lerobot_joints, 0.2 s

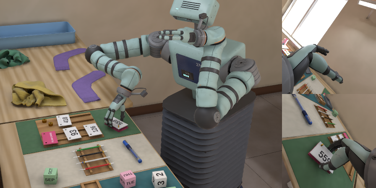R joints 80 60 -66 131 76 -108 123, 493 -124 21, 0 0 -100, 100 0 0, 50, tips 13 9 104, 18 71 105, 3 72 105. L joints 85 24 -1 143 72 -137 162, 458 77 449, 52 -85 -1, -84 -51 -20, 81, tips 13 10 103, 18 -89 104, 3 -89 105. Torso joints 126. Base. Camera 1491 948 868, -66 -61 -44, -70 72 4
{"right_j1.pos": 79.6, "right_j2.pos": 59.5, "right_j3.pos": -66.3, "right_j4.pos": 131.3, "right_j5.pos": 76.3, "right_j6.pos": -108.2, "right_j7.pos": 123.3, "right_grip.pos": 63, "right_thumb_x.pos": 13.1, "right_thumb_y.pos": 8.5, "right_thumb_z.pos": 104.4, "right_index_x.pos": 18.1, "right_index_y.pos": 71.5, "right_index_z.pos": 105.2, "right_middle_x.pos": 3.4, "right_middle_y.pos": 71.6, "right_middle_z.pos": 105.1, "left_j1.pos": 85.4, "left_j2.pos": 23.9, "left_j3.pos": -0.8, "left_j4.pos": 143.1, "left_j5.pos": 71.6, "left_j6.pos": -136.7, "left_j7.pos": 161.7, "left_grip.pos": 100, "left_thumb_x.pos": 12.7, "left_thumb_y.pos": 10.3, "left_thumb_z.pos": 103.3, "left_index_x.pos": 17.8, "left_index_y.pos": -89.0, "left_index_z.pos": 104.3, "left_middle_x.pos": 3.4, "left_middle_y.pos": -89.5, "left_middle_z.pos": 105.3, "t1.pos": 126.2, "forward.pos": 0.0, "left.pos": 0.0, "turn_left.pos": 0.0}

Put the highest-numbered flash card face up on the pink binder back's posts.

{"right_j1.pos": 78.8, "right_j2.pos": 59.2, "right_j3.pos": -66.6, "right_j4.pos": 130.9, "right_j5.pos": 75.0, "right_j6.pos": -107.7, "right_j7.pos": 123.0, "right_grip.pos": 45, "right_thumb_x.pos": 13.2, "right_thumb_y.pos": 15.1, "right_thumb_z.pos": 104.3, "right_index_x.pos": 18.0, "right_index_y.pos": 67.6, "right_index_z.pos": 105.2, "right_middle_x.pos": 3.4, "right_middle_y.pos": 68.8, "right_middle_z.pos": 104.9, "left_j1.pos": 85.4, "left_j2.pos": 23.9, "left_j3.pos": -0.8, "left_j4.pos": 143.1, "left_j5.pos": 71.6, "left_j6.pos": -136.6, "left_j7.pos": 161.7, "left_grip.pos": 100, "left_thumb_x.pos": 12.7, "left_thumb_y.pos": 10.2, "left_thumb_z.pos": 103.3, "left_index_x.pos": 17.8, "left_index_y.pos": -89.0, "left_index_z.pos": 104.3, "left_middle_x.pos": 3.4, "left_middle_y.pos": -89.5, "left_middle_z.pos": 105.3, "t1.pos": 126.2, "forward.pos": 0.1, "left.pos": 0.0, "turn_left.pos": 0.0}
